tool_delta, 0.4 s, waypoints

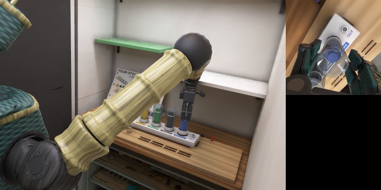R 280 492 1143, 1 100 1, -18 1 -98, 63. Base. Camera 1479, 3 33 94, 100 -9 0

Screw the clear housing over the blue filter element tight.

R499499502500500396500 B500500500
